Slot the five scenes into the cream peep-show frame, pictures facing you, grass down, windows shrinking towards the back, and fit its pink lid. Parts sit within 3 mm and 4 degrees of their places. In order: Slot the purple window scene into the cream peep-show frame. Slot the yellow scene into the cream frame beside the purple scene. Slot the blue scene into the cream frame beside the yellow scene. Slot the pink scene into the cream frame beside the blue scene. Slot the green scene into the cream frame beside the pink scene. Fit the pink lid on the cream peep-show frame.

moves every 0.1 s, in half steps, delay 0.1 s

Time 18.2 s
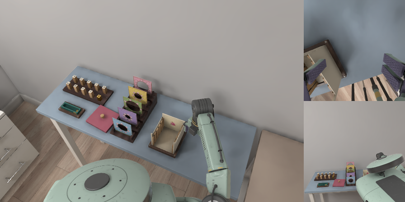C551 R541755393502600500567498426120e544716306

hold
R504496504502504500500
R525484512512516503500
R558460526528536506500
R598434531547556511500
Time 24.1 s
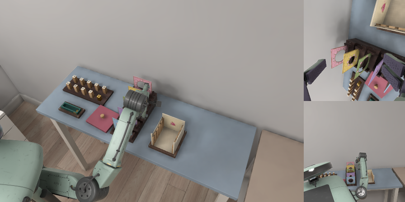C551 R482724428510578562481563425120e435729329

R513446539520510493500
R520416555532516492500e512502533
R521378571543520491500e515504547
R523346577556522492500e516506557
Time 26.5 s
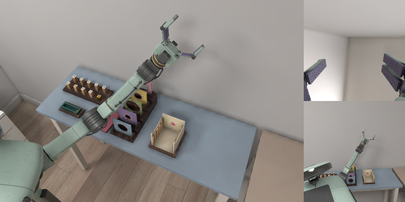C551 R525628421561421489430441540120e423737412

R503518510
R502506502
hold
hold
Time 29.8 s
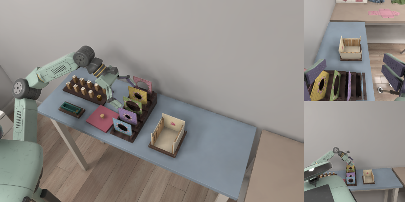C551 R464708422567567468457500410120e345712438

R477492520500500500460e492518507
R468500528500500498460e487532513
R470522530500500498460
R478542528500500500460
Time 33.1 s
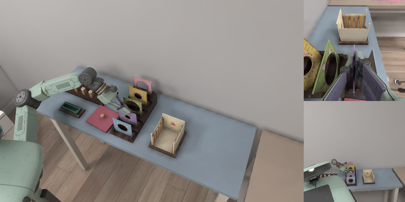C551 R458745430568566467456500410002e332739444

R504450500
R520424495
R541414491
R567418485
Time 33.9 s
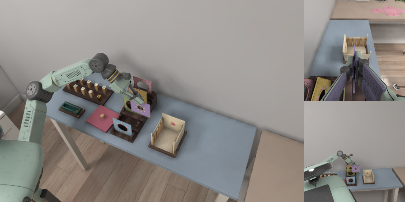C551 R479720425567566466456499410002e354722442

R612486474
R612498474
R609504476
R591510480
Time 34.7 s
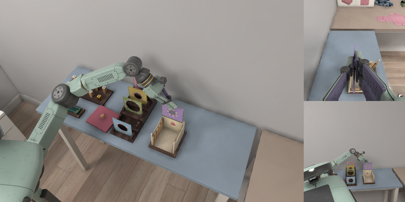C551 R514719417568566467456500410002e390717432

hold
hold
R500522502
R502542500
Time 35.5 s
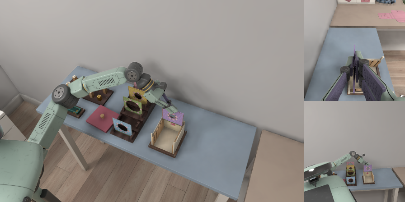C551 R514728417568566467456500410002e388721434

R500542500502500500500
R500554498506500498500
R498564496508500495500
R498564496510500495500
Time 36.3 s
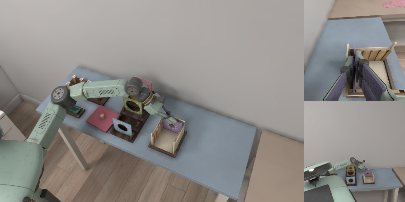C551 R513748417570565471456507410002e383730439

hold
R500502500500500500510
hold
R500500500500500500503
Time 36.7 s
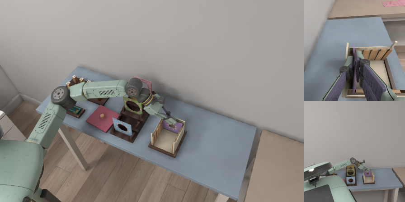C551 R513749417570565471456507410008e383730440

hold
hold
hold
hold
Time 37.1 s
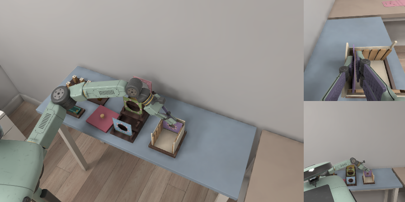C551 R513749417570565471456507410006e383730440

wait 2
R494476504
R485450509500500500516
R469430522
R456430535498500500500
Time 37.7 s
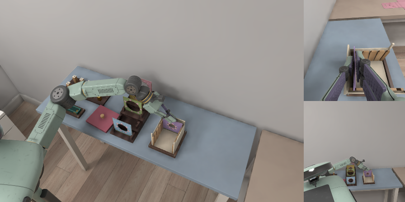C551 R512744418570565471456507410007e382728439

R442440554496500500500
R432456565494500500500
R427470569
R427478571496502500500
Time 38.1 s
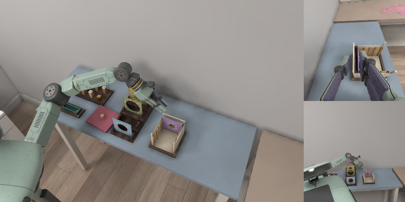C551 R501732427570565470457505410022e374725441

R425484573496502500500
R425488575494500500500
R425492573
R427494573496500500500
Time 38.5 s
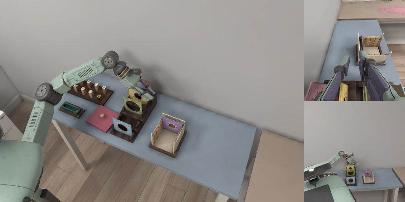C551 R485728442570564467456502410022e363728444

R438498560
R455504545496500500500
R478504524498500500500
R493502509
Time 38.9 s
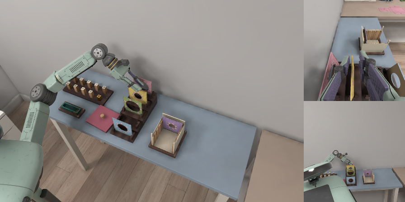C551 R472727455570562466456500410022e355731445

hold
hold
R498520502
R494540502500502500492
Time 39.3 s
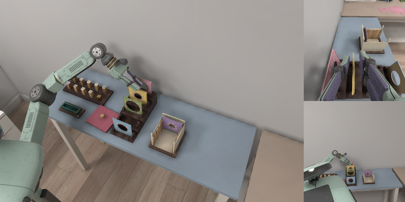C551 R471727456570562466456500410022e354731445

R494548502
R498538500
R500522500
hold
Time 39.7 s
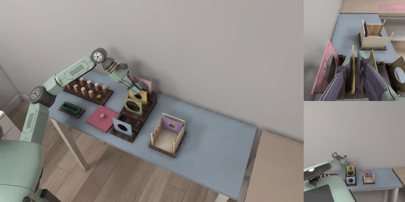C551 R470736456570562465456500410014e352736446

hold
R500500500500500500486
hold
hold
hold
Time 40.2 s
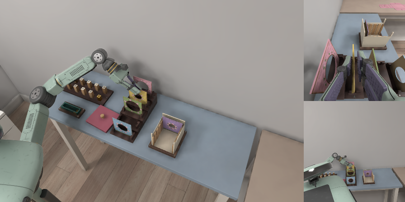C551 R470736456570562465456500410010e352736446

hold
hold
hold
hold
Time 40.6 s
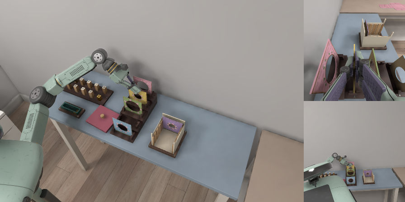C551 R470736456570562465456500410003e352736446

R500476500
R502450496
R521430481
R542430463
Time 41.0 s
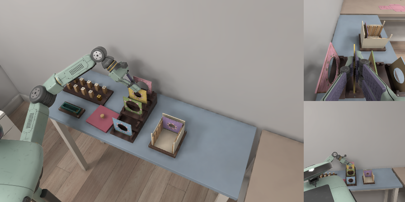C551 R470732456570562465456500410002e353734446

R564442441
R573460427
R577478418
R578486414
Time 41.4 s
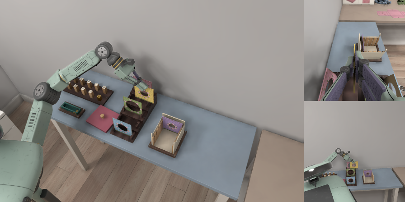C551 R482720445570563465455500410002e364725443

R578494410500498500500
R576500410
R572504413
R569508419
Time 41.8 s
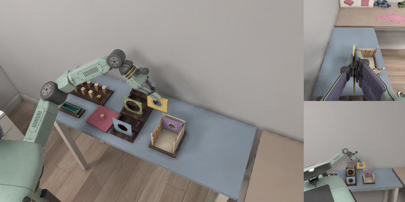C551 R498718427570563466456500410002e375720439

R557512432
R541512449
R520508475
hold
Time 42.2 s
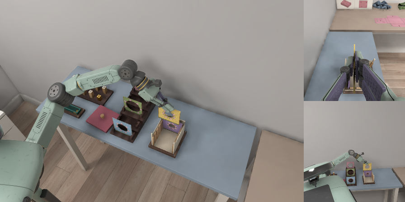C551 R510720413570563466456500410002e385719435

R500500500
R500500500
R500504500
R500522500e490502505
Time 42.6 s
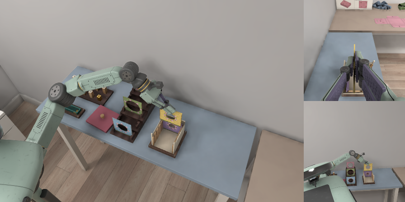C551 R511721412570563466456500410002e385719435

R500540500500500498500e487512511
R500544500
R500538502
R500530502
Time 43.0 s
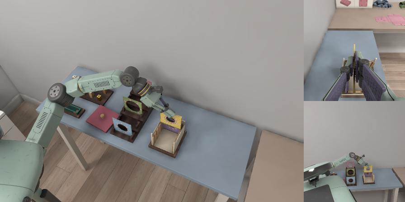C551 R511728412571562466456500410002e383721436

R500532500
R500542500
R500556500
R500564500
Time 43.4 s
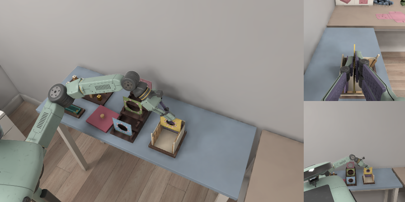C551 R511736412571562466456500410002e382724438

R500566500
R500554500
R500542500
R500522500
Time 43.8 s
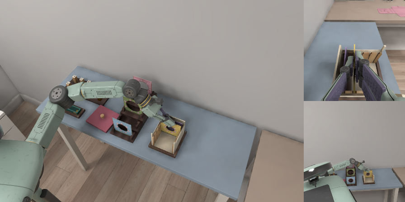C551 R511748412571562466456500410002e380730440

R500508500
hold
hold
R500500500500500502510
R500500500500500502503
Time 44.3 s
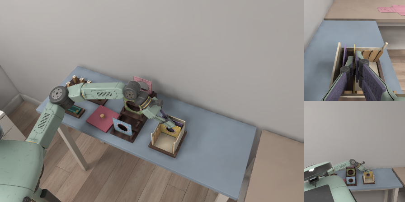C551 R511750412571562466456500410003e380731441

R500500500500500500500
hold
hold
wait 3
R492476505
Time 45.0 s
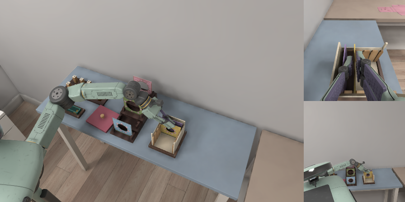C551 R511750412570562466456500410008e380731441

R482450507500500500514
R461432511
R438438508502500502500
R414454510502500504500
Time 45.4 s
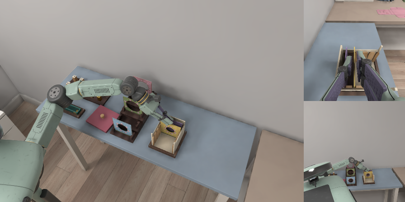C551 R507742413570562466456500410013e377728441

R400476507
R392496510500500504500
R390506508500502504500
R394510505500502504500
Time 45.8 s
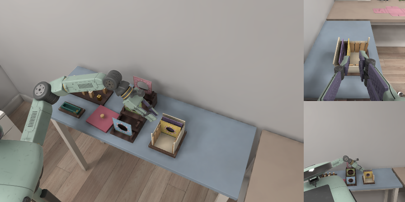C551 R488735415569564467457500410022e360724443

R394514505500502504500
R392520506500500506500
R396522505
R416522502502502504500
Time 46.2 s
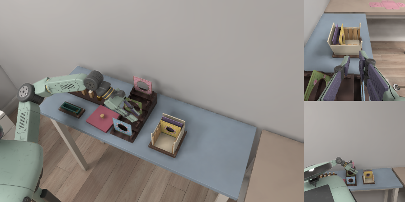C551 R466738416568566468457500410022e339728443

R438520500
R468514500
R488506501
hold
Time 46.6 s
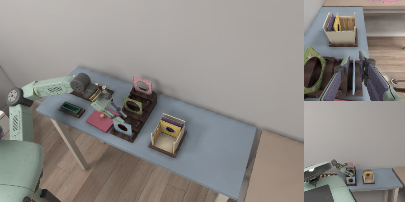C551 R452741417567567468456501410022e327732441

hold
R496522502
R494542502498500502492
R494548502
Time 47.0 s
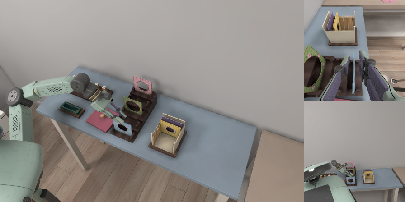C551 R452742417567567468456500410022e326733441

R498536502500500500500
R500522500
R500508500
hold
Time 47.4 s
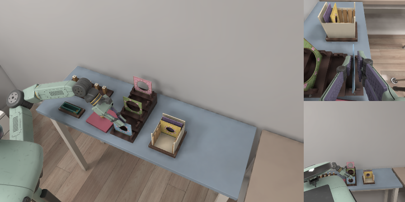C551 R452751417566567467456500410014e325737442

R500498500500500500486
R500500500
hold
hold
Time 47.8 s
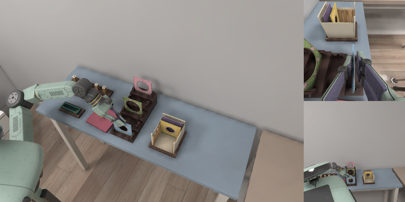C551 R452751417566567467456500410010e325737442

hold
hold
hold
hold
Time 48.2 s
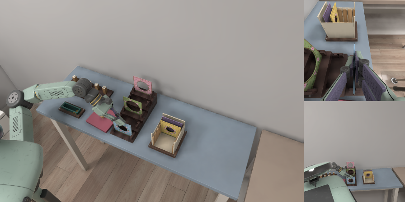C551 R452751417566567467456500410003e325737442

R500478500
R502456500
R512430497
R528416496
